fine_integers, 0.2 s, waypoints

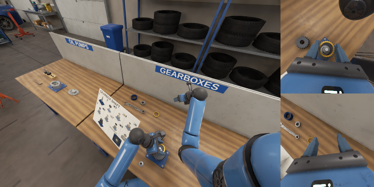R 571 -386 218, 57 2 -82, 2 -100 0, 62. L 287 -167 145, -9 -62 -78, -99 14 0, 53. Base. Camera 110 -13 799, 69 -11 -71, -16 -99 0
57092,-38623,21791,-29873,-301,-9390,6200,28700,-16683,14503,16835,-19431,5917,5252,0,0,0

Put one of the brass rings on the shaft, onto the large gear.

57105,-38620,21788,-29872,-301,-9389,6200,28713,-16627,12127,16852,-19423,5924,4277,-6,20,-1
